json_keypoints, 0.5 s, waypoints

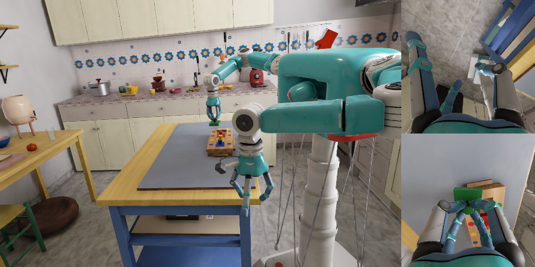R 348 -478 118, -1 2 -100, -25 97 2, 15, tips 0 -14 123, 14 0 123, 0 14 123, -14 0 123. L 490 317 130, 0 1 -100, 81 -58 -1, 38, tips 0 25 123, 92 0 112, 0 -26 123, -96 0 109. Base. Camera 728 839 518, -20 -92 -34, -97 24 -9
{"right": {"points": [349.4, -480.6, 238.1, 352.7, -494.9, 117.8, 344.1, -461.5, 118.5], "thumb": [0.0, -13.8, 122.8], "index": [13.7, 0.0, 122.6], "middle": [0.0, 14.1, 122.9], "ring": [-14.2, 0.0, 122.6]}, "left": {"points": [490.1, 316.0, 250.4, 513.2, 299.9, 130.2, 466.3, 333.4, 130.5], "thumb": [0.0, 25.2, 122.8], "index": [92.1, 0.0, 112.1], "middle": [0.0, -25.9, 123.2], "ring": [-95.8, 0.0, 108.6]}, "base": [0.0, 0.0, 0.000]}

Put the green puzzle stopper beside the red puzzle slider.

{"right": {"points": [335.4, -425.7, 222.5, 336.1, -426.7, 102.1, 327.9, -408.2, 103.6], "thumb": [0.0, 3.2, 112.8], "index": [-9.3, 1.0, 108.6], "middle": [0.0, -10.5, 107.0], "ring": [8.8, 1.0, 108.6]}, "left": {"points": [490.6, 316.8, 250.3, 513.5, 300.1, 130.2, 466.7, 333.5, 130.4], "thumb": [0.0, 24.8, 122.8], "index": [95.7, 0.0, 108.7], "middle": [0.0, -26.0, 123.1], "ring": [-95.9, 0.0, 108.5]}, "base": [-0.9, 0.0, 0.000]}
